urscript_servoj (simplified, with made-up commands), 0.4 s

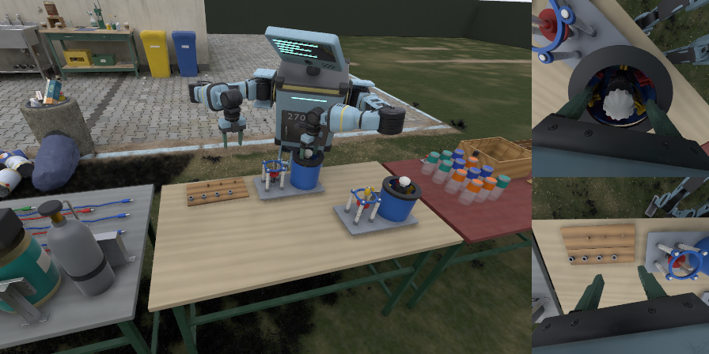R joints 109 65 -77 120 -85 101 17, 409 -311 272, 1 0 -100, -62 79 -1, 60. L joints 117 19 -100 132 -91 80 -13, 278 40 188, 1 0 -100, -81 59 -1, 92. Torso joints 459. Base. Camera 1372 8 833, -79 -13 -59, -19 98 4
right: servoj([1.8955, 1.1368, -1.3406, 2.0974, -1.4809, 1.7550, 0.3012])
right: rq_move(115)
left: servoj([2.0393, 0.3239, -1.7458, 2.3098, -1.5854, 1.3922, -0.2230])
left: rq_move(41)
set_torso([0.459])
set_base([0.000, 0.000, 0.0000])

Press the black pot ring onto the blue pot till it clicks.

left: servoj([2.0242, 0.3184, -1.7603, 2.2951, -1.6041, 1.3863, -0.2299])
left: rq_move(34)
set_base([0.000, 0.000, 0.0001])
